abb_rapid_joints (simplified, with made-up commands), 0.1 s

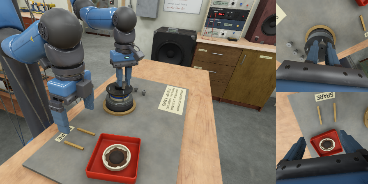R joints 25 10 103 0 -113 -16, 451 -386 1004, 0 0 -100, 16 99 0, 94. L joints -41 40 57 0 -96 167, 521 -163 1009, 0 0 -100, -81 -59 0, 23. Torso joints 825. Base. Camera 655 -673 1287, -12 84 -52, 98 18 7
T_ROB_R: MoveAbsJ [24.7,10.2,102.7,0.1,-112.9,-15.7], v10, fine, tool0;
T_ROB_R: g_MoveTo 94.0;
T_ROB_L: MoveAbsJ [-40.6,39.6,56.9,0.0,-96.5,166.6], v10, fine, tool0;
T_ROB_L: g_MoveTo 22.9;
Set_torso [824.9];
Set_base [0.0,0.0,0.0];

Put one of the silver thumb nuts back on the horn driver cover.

T_ROB_R: MoveAbsJ [24.7,10.2,102.8,0.1,-113.0,-15.7], v10, fine, tool0;
T_ROB_L: MoveAbsJ [-40.8,40.0,55.0,-0.1,-95.0,168.8], v80, fine, tool0;
T_ROB_L: g_MoveTo 0.0;
Set_base [-0.1,0.0,0.0];
